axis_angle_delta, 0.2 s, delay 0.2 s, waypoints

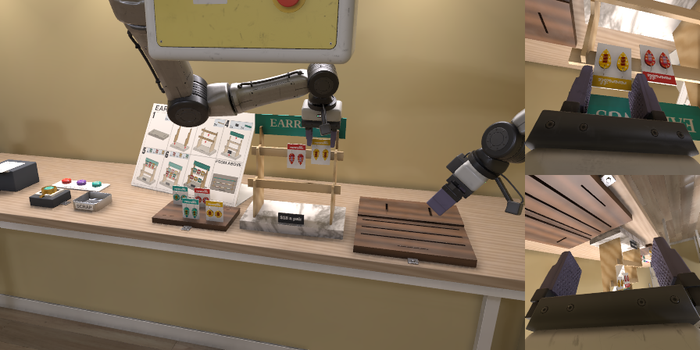R 240 -361 155, 26 51 -82, -89 45 0, 94. L 407 -72 229, 35 0 -94, 0 100 0, 49. Base. Camera -703 -172 508, 92 21 -32, 23 -97 0

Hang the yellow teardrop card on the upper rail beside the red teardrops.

right position: 0.0 0.0 0.0
left position: 0.2 0.1 -0.5; gripper: 4.5
base: 0.0 0.0 0.0
